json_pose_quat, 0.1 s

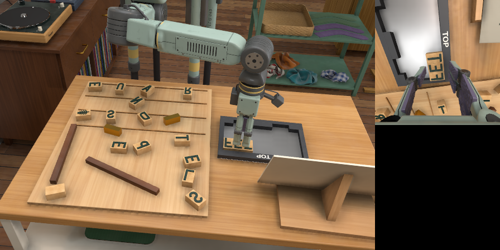R 595 440 74, 0 0 -100, 99 10 0, 51. Base. Camera 1369 521 728, -73 -23 -64, -33 94 3
{"arm": {"position": [0.595, 0.440, 0.074], "rotation": [0.000, 0.670, 0.742, -0.002], "gripper": 0.051}, "base": [0.000, 0.000, 0.000]}

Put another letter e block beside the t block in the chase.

{"arm": {"position": [0.617, 0.390, 0.079], "rotation": [0.000, 0.747, 0.665, -0.002]}}
